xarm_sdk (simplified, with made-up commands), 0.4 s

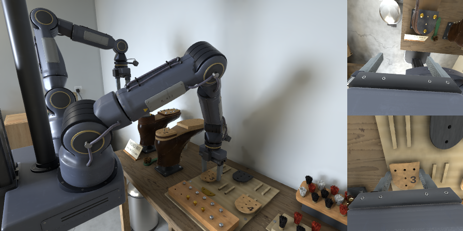R 518 -235 22, 0 0 -100, -1 -100 0, 69. L 363 258 341, 0 0 -100, 0 -100 0, 110. Base. Camera -43 -671 473, 61 75 -27, 78 -63 0
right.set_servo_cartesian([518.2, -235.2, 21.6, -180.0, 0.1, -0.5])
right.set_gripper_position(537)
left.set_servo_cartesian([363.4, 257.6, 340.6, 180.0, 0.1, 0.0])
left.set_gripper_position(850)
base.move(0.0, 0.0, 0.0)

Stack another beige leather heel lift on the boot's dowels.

right.set_servo_cartesian([518.6, -235.0, 31.9, -180.0, 0.1, -0.4])
right.set_gripper_position(459)
left.set_servo_cartesian([363.5, 257.6, 340.5, 180.0, 0.1, 0.0])
base.move(-0.2, -0.1, 0.0)
